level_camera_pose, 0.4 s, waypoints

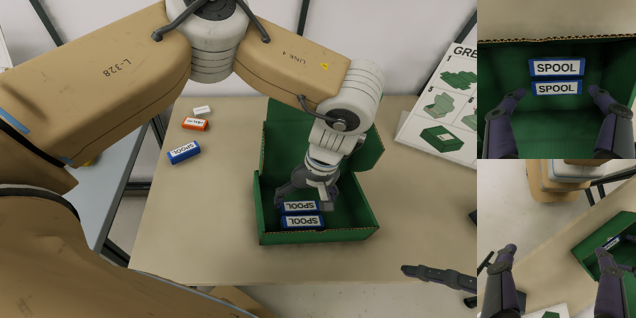R 319 387 44, -16 96 22, -78 -26 57, 126, tips 0 -75 146, 0 74 147. L 153 478 264, 0 100 0, -100 0 -5, 104, tips 0 61 146, 0 -59 147. Base. Head 32 50. Camera 1340, 0 77 64, 100 0 0
R580597261484596522422474557126t500500500i500500500 L538620316500600500400500495104t500500500i500500500 B500500500 E500500

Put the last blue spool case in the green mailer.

L528606310499600501400499494113t500504500i500494500
